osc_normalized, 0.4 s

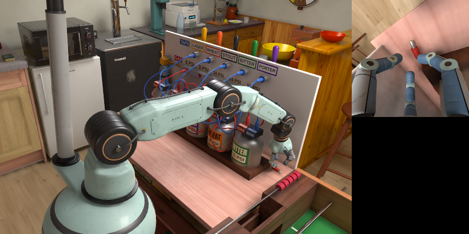R 728 -126 49, 26 3 -96, -46 88 -10, 34, tips 0 -25 146, 20 12 146, -23 13 146. Base. Camera -332 -647 844, 57 67 -47, 77 -64 3

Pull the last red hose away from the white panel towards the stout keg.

[-0.015, 0.054, -0.004, 0.064, 0.000, -0.103, 0.56, 0.000, -0.016, 0.005, 0.034, 0.019, 0.014, -0.014, 0.008, 0.014, 0.000, 0.000, 0.000]
